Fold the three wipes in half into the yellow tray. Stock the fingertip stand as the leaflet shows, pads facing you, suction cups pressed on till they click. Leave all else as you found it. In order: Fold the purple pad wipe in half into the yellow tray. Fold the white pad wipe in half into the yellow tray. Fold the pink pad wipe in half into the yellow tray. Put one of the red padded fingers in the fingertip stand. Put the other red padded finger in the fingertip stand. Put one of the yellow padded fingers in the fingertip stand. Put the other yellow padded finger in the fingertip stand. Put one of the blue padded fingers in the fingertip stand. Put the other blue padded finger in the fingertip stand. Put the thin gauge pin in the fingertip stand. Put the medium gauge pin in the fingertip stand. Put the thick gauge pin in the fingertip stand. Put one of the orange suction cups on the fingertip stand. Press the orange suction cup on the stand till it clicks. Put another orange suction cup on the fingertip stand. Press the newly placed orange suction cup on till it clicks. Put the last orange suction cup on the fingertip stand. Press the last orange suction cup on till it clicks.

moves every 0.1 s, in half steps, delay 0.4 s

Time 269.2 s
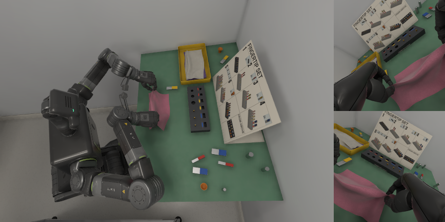C563 R456687333504597522600494505000t515541623i516557625m506545564r490543556l478541551e459650249 L452688380505600502400505496000t516460623i517445624m506455562r490457556l478458551e381674435

R507454551505502492500 L513454553504500491500
R509462555505502492500 L513460557504500491500
R513470560503502493500 L515472561502500492500
R517480564503502493500 L517480564503500493500
R518486566503502493500 L518488566503500493500
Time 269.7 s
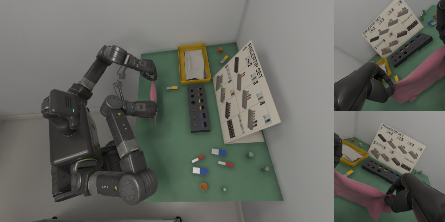C563 R457673340509597524599490504000t515541623i516557625m506545564r490543556l478541551e455640254 L456673387510599504401510498000t516460623i517445624m506455562r490457556l478458551e381668435

R518492566503502493500t501506499i501494498 L518492566503500493500
R518496566503502493500t500505499i500495498 L518496566501500495500
R518498566501500495500t501507498i501493498e488500558 L518496566501500495500
R517498564501500495500t500506498i501493498e484496559 L518498566501500495500
R518496566503502493500t501508497i502491497m500500499 L520498565503500493500
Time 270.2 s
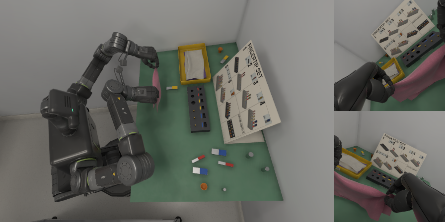C563 R461666355515595526599484502000t515541623i516557625m506545564r490543556l478541551e453637268 L460667403516599506401516499000t516460623i517445624m506455562r490457556l478458551e376668437

R517498564503502493500t501510496i502490496 L519498563503500493500
R518500561503502493500t501512496i502488496 L518498561503500493500
R517498560501502495500t501513495i502486495 L517496560501500495500
R515496556501502495500t501515494i502485494 L517496555501500495500
R514496550501500495500i502484494 L515496549501500495500
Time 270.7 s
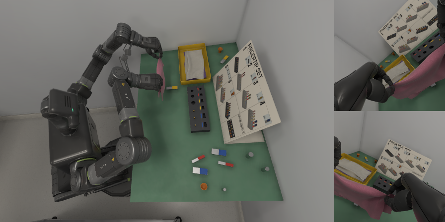C563 R465666372519594527598480501000t515542624i516557625m506545563r490543556l478541551e450636282 L465666419520598507402520500000t516460623i517445624m506455562r490457556l478458551e373670439

R512498544501500495500 L512498544501500495500
R511498538502500496500t501511496i502489496l500501500 L511498538
R509498534502502496500t500506498i500494498 L509498534502500496500
R507498528i500494498 L509496530
R507498524m500500501 L507496524
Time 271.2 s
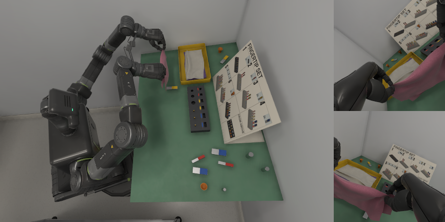C563 R470666387523593527597476499000t516542624i517557625m507545563r490543556l478541551e445638295 L469666434524597508403525500000t516460623i517445624m506455562r490457556l478458551e372672439

R504496519501500497500l500499500 L506496518501500497500
R503496512 L504496511
R501496506 L501496506
R500498500502500499500
hold
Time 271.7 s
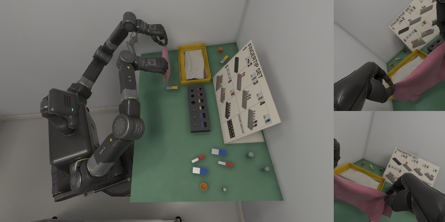C563 R472666396526593528596474498000t515542624i516557625m507545563r490543556l478542551e441641303 L472666443527596509404527500000t516460623i517445624m506455562r490457556l478458551e373672439

hold
hold
hold
hold
hold
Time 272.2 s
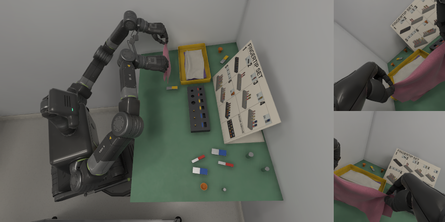C563 R473666398527592528596473498000t515542624i516557625m507545563r490543556l478541551e440641305 L473666445528596509404528500000t516460623i517445624m506455562r490457556l478458551e374672438

hold
B501500500
B507500500
B519500500
L503500498 B532500501
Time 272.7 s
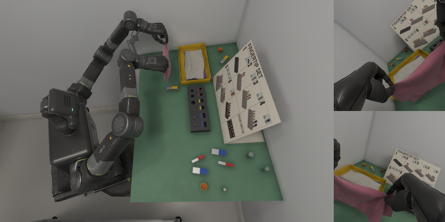C563 R473666398527592528596473498000t515542624i516557625m507545563r490543556l478541551e440641305 L473666445528596509404528500000t516460623i517445624m506455562r490457556l478458551e374672439

B543500501
B549500501
B550500500
B545500500
B537500500
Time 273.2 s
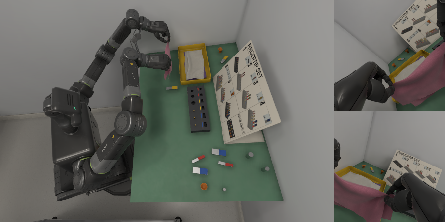C563 R478665400527592528596472498000t515542624i516557625m507545563r490543556l478541551e447641308 L478665447528596509404528500000t516460623i517445624m506455562r490457556l478458551e380672441

B526500501
B512499501
hold
hold
hold
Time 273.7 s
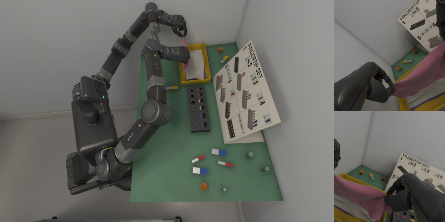C563 R502666410527592528596473498000t515542624i516557625m507545563r490543556l478541551e469641317 L501666457527596509404528500000t516460623i517445624m506455562r490457556l478458551e401672450

hold
hold
Li502512495
hold
hold
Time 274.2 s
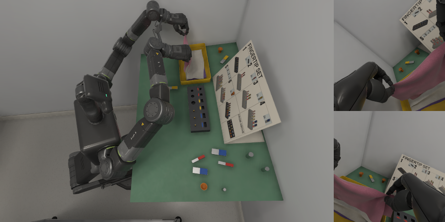C563 R503665410527592528596472498000t515542624i516557625m507545563r490543556l478541551e472641318 L502665458528596509404528500000t516460623i517445624m506455562r490457556l478458551e404672451

hold
hold
hold
hold
hold
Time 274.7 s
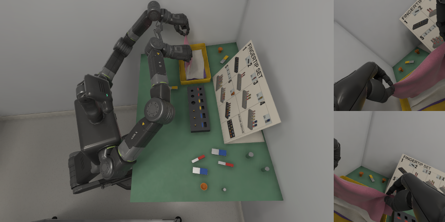C563 R504666411527592528596473498000t515542624i516557625m507545563r490543556l478541551e472641318 L503666458528596509404528500000t516460623i516445624m506455562r490457556l478458551e404672451

hold
hold
hold
hold
hold
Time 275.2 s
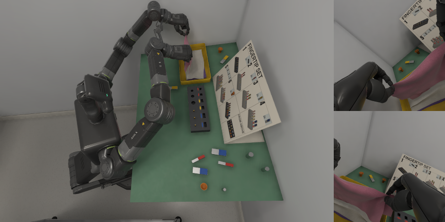C563 R504666411527592528596473498000t515542624i516557625m507545563r490543556l478541551e472641318 L503666458528596509404528500000t516460623i516445624m506455562r490457556l478458551e404672451

hold
hold
hold
hold
hold
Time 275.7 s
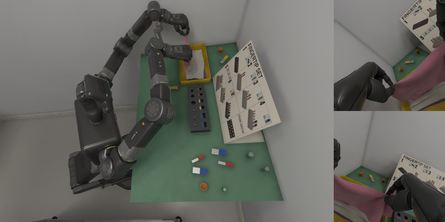C563 R504666411527592528596473498000t515542624i516557625m507545563r490543556l478541551e472641318 L503666458528596509404528500000t516460623i516445624m506455562r490457556l478458551e404672451

hold
hold
hold
hold
hold
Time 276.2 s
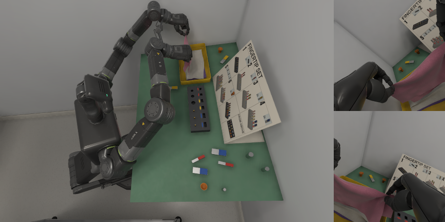C563 R504666411527592528596473498000t515542624i516557625m507545563r490543556l478541551e472641318 L503666458528596509404528500000t516460623i516445624m506455562r490457556l478458551e404672451

hold
hold
hold
hold
hold
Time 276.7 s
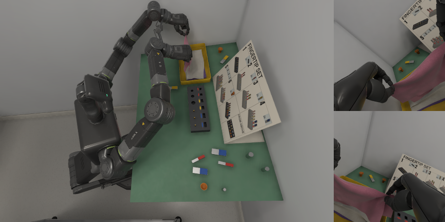C563 R504666411527592528596473498000t515542624i516557625m507545563r490543556l478541551e472641318 L503666458528596509404528500000t516460623i516445624m506455562r490457556l478458551e404672451

hold
hold
hold
hold
hold
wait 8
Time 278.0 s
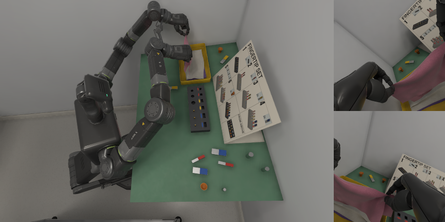C563 R504666411527592528596473498000t515542624i516557625m507545563r490543556l478541551e472641318 L503666458528596509404528500000t516460623i516445624m506455562r490457556l478458551e404672451

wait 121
R494490485 L494496485496500500500
R486484473498500501500 L486494473492500502500
R482476462497500502500 L481492460488500503500
R478474455 L478492455486500504500
R476472452497498502500 L476494449484502505500
R475472450495498503500 L474494445481502504500
R473470446493498504500e496462458 L475494443481502504500
R473470446e492456458 L473494444481500504500
R473466444496500505500i501492498e493462457 L472492442481500504500
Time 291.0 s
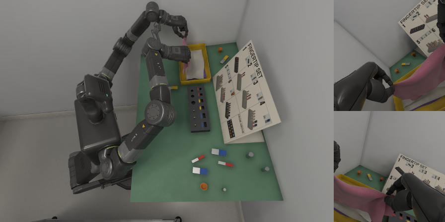C563 R501663405526593527596473499000t515542624i516557625m507545563r490543556l478541551e473638314 L500666452526596502404526498000t516460623i516445624m506455562r490457556l478458551e403673452

R473468444496500505500i501493498 L472490442480500505500
R473470446493498504500 L475494443480502505500
R474470448492498502500 L475496443480502505500
R474468453492498502500 L474498441478502506500
R473466455490500503500 L474498441475502505500
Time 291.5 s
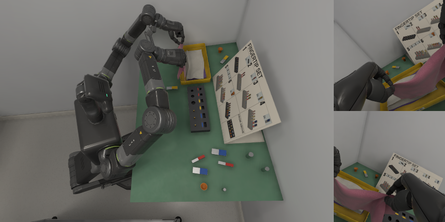C563 R495656393524594524597475501000t515542624i516557625m507545563r490543556l478541551e473630303 L494665438523596487403523495000t516460623i516445624m506455562r490457556l478458551e401674453

R474466460488500503500 L477502442474504506500
R475466466485500502500 L479504441471504506500e490514503
R478468471482500501500 L479508441471504506500
R478468476481500500500e466468502 L480510442468504505500
R478470478478500499500e457462502 L481514441466506506500
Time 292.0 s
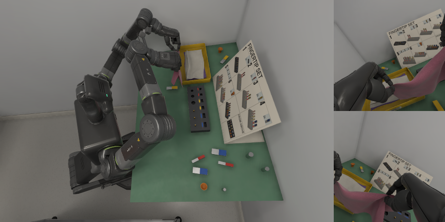C563 R489649381521596518597478503000t515542624i516557625m507545563r490543556l478541551e473626296 L488664424519594470402517492000t516460623i516445624m506455562r490457556l478458551e399676453

R481468483478500499500e457468510 L483514445466506506500
R482470485478500499500 L485514444466506506500
R484472489478500499500 L487516447466506506500
R485474490480500498500 L486514450468506505500
R485474490480500498500e465482519 L487514454471504506500
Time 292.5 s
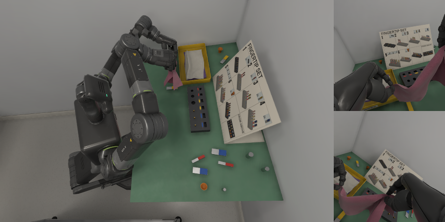C563 R484642374521598504598479507000t515542624i516557625m507545563r490543556l478541551e466619295 L483667409513584447401511492000t516460623i516445624m506455562r490457556l478458551e397680454

R485476490483500499500 L488514456473504505500
R487478489485500498500 L490512460476504503500
R489482490486500499500 L490510464479504503500
R490484492487500498500 L492510467481504504500
R491486493490500499500 L493508472483502503500
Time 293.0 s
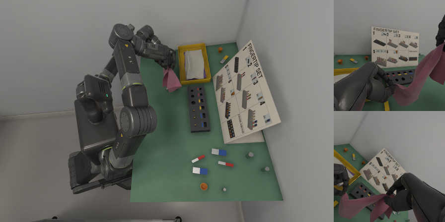C563 R480636371522597487597480510000t515542624i516557625m507545563r490543556l478541551e458614299 L480670396507567426400505495000t516460623i516445624m506455562r490457556l478458551e395688454

R491488493490500499500e481494511 L492506475485502502500
R494488494493500500500e482494509 L495504480489502502500
R492490495495500499500e484494508 L494502482491502501500
R497494495497500499500e491498505
hold
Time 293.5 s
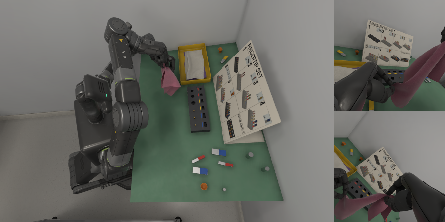C563 R477632369523594476597480512000t515542624i516557625m507545563r490543556l478541551e453612302 L478673388503553415400501497000t516460623i516445624m506455562r490457556l478458551e393693454

L501498497
hold
hold
hold
hold
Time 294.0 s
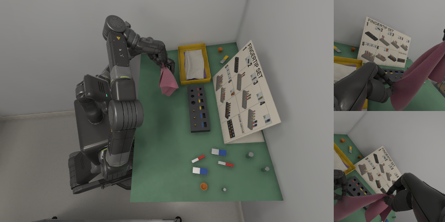C563 R477630369523593471597480513000t515542624i516557625m507545563r490543556l478541551e450611303 L477673385502547412400500498000t516460623i516445624m506455562r490457556l478458551e392696454

hold
hold
hold
R500498496
hold
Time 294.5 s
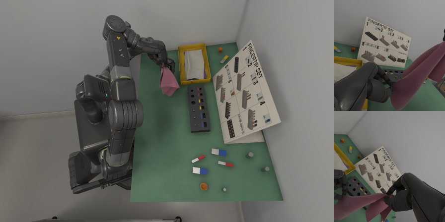C563 R477630369523593471597480513000t515542624i516557625m507545563r490543556l478541551e450611303 L477673385502547412400500498000t516460623i516445624m506455562r490457556l478458551e392696454

hold
R498498497
hold
hold
hold
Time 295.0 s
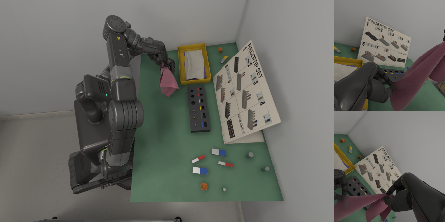C563 R477630368523593471597480513000t515542624i516557625m507545563r490543556l478541551e450611303 L477673385502547412400500498000t516460623i516445624m506455562r490457556l478458551e392696454

hold
hold
Lt501489496i502511496
Lt499502500i500499500m500502503r500502502l501501502
Lt499521502i499480502m500503506r500504505l501501503
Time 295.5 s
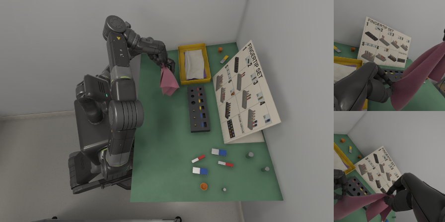C563 R477630368523593471597480513000t515542624i516557625m507545563r490543556l478541551e450611303 L477673385502547412400500498000t516460623i516445624m506455562r490457556l478458551e392696454

Lt499531502i499470502m500500507r500501506l500501505
Lt500527501i499474501m500500505r500501505l500501504
Lm500500506
Lr500500502l500500502
Lr500500502
